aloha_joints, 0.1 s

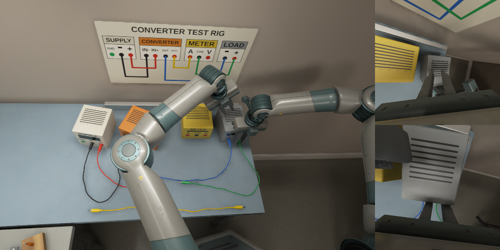R joints 105 27 -113 104 -80 71 -100, 587 -107 45, 0 0 -100, -12 -99 0, 23. L joints 92 19 -81 82 101 -73 71, 683 -56 164, 5 -48 -88, 14 -87 48, 23. Torso joints 600. Base. Camera 228 331 931, 47 -22 -85, -27 -96 10
[1.613, 0.331, -1.421, 1.427, 1.767, -1.270, 1.240, 0.18, 1.838, 0.466, -1.972, 1.811, -1.397, 1.245, -1.752, 0.18, 0.600, 0.000, 0.000, 0.000]

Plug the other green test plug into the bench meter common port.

[1.678, 0.422, -1.495, 1.632, 1.703, -1.271, 1.555, 0.18, 1.892, 0.473, -1.946, 1.811, -1.340, 1.288, -1.769, 0.18, 0.601, 0.000, 0.000, 0.000]
